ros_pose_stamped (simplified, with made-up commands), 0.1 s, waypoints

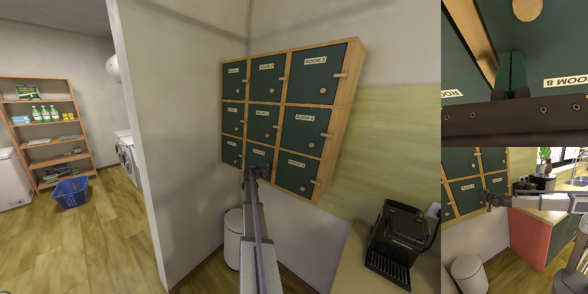R 549 -688 1220, 8 -100 -1, 100 8 0, 0. Base. Camera 28 112 1673, 74 -59 -33, -63 -78 0
pose: {position: {x: 0.5494, y: -0.6877, z: 1.2196}, orientation: {x: 0.483, y: 0.520, z: -0.478, w: 0.518}}
gripper: {position: 0.0002}
base: {forward: 0.0000, left: 0.0000, turn_left: 0.000}

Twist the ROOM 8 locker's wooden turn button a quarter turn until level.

pose: {position: {x: 0.5173, y: -0.6844, z: 1.2179}, orientation: {x: 0.480, y: 0.519, z: -0.481, w: 0.517}}
gripper: {position: 0.0320}
base: {forward: 0.0006, left: 0.0000, turn_left: 0.001}
